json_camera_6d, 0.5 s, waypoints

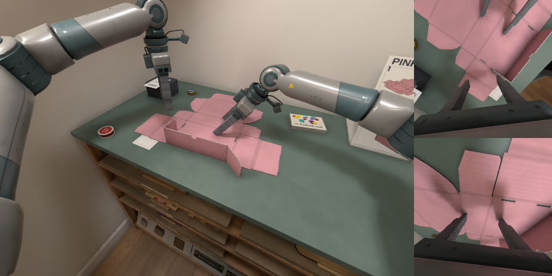R 59 -53 689, -54 47 70, -40 59 -70, 94. L -145 -134 633, 2 78 62, 34 58 -74, 80. Base. Head 12 40. Camera 424, 0 -76 -65
{"right": {"position": [0.059, -0.053, 0.689], "rotation": [0.746, 0.653, 0.133, -0.396, 0.595, -0.700], "gripper": 0.094}, "left": {"position": [-0.145, -0.134, 0.633], "rotation": [0.941, -0.223, 0.254, 0.337, 0.581, -0.741], "gripper": 0.080}, "base": [0.000, 0.000, 0.000], "head": [0.211, 0.700]}

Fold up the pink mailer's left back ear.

{"right": {"position": [0.057, -0.041, 0.697], "rotation": [0.758, 0.639, 0.127, -0.384, 0.597, -0.705], "gripper": 0.095}, "left": {"position": [-0.124, -0.146, 0.696], "rotation": [0.725, -0.446, 0.525, 0.688, 0.432, -0.582], "gripper": 0.080}, "base": [0.000, 0.000, 0.000], "head": [0.212, 0.700]}
